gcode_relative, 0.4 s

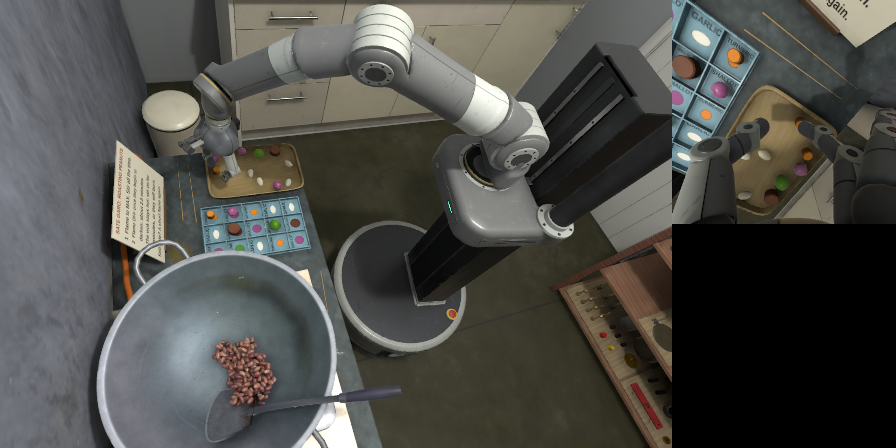R 721 -162 67, 9 5 -99, 65 -76 2, 38, tips 0 -32 176, 30 119 162, 0 30 179, -30 119 162. Base. Camera 615 505 950, -21 -47 -86, -98 11 18

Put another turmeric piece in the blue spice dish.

G91 G1 X9.4 Y-31.8 Z-1.2 A2.8 B-2.3 C-2.4 S38.4
M100 (index) 0.0 3.7 -3.9
M100 (ring) 0.0 3.7 -3.9
